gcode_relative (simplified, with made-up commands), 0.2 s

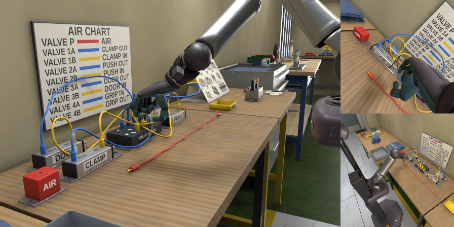R 587 239 131, 15 4 -99, 96 24 16, 15, tips 17 26 106, 17 68 108, 7 43 74, -10 40 66, -21 39 60. Base. Camera 126 967 366, 45 -86 -24, -89 -46 -2

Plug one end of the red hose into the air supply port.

G91 G1 X2.7 Y10.6 Z-19.0 A6.7 B3.1 C-2.8 S14.8
